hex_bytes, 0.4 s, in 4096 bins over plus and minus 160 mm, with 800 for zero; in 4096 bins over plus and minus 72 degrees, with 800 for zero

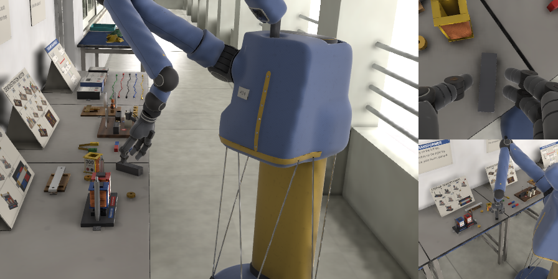R -270 711 1833, -38 90 22, 50 0 87, 46, tips 0 -35 177, 15 33 178, -15 34 178. Base. Camera 780, 1 33 95, 100 -4 0

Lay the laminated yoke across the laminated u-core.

74C7D698B8077FE7F3BB08008337F98007DB80C8007D6804800800800
